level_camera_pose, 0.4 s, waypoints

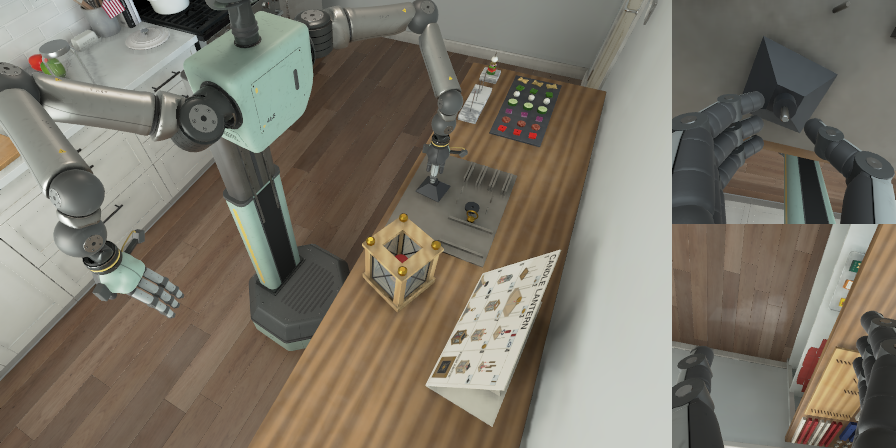R -462 764 398, 0 100 0, 98 -1 -18, 126, tips 0 -75 145, 23 74 147, 0 74 147, -23 74 147. L 296 1093 1043, 0 100 0, -28 0 -96, 37, tips 0 28 145, 23 -26 146, 0 -26 146, -23 -26 147. Base. Camera 1188, -5 80 60, 100 6 0
R384691350500600500598499482126t500500500i500500500m500500500r500500500 L574773511500600500472500404037t500500500i500500500m500500500r500500500 B500500500

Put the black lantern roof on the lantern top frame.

R385691350 L574779511500600500472500404036t500499500i500501500
